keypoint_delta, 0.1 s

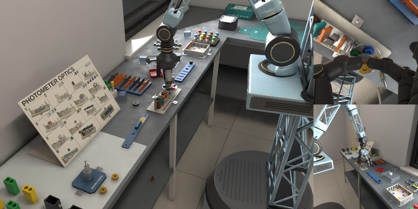R 40 820 1352, 1 100 0, -13 0 99, 7, tips 0 -18 156, 30 95 176, 0 12 158, -30 94 176. Base. Camera 888, -1 58 82, 100 1 0

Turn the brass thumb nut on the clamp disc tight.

R501499500500500506501500493t500515491i500500500m500472481r500500500 B500500500
